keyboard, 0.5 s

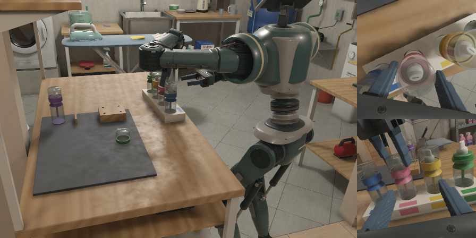R 58 514 1476, -93 8 -36, -36 1 93, 70. L -47 490 1389, -20 98 6, 26 0 97, 59. Base. Camera 639, 2 44 90, 100 -3 0

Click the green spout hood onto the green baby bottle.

L> r15 s1 z9
